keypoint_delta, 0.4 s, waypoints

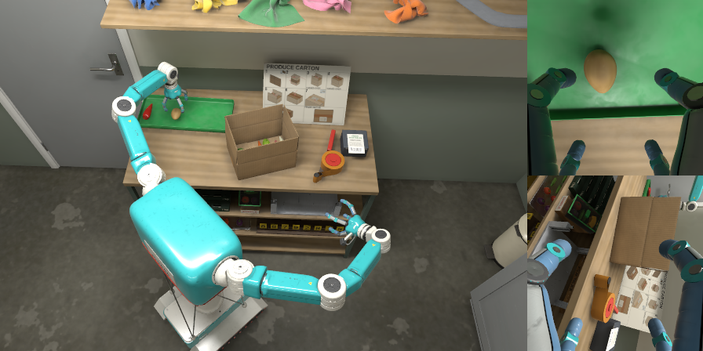R 296 1476 754, -63 37 68, 33 -67 67, 110, tips 0 -62 123, 62 0 123, 0 62 123, -62 0 124. L -432 1521 1395, 0 100 -1, 79 0 61, 100, tips 0 57 123, 56 0 123, 0 -56 123, -56 0 123. Base. Camera 1642, 0 84 54, 100 0 0

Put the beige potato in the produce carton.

R500499500500505497501499504t500500500i500500500m500501501r500500500 L475520519504499504496501500t500500500i500500501m500500500r500500500 B500500501
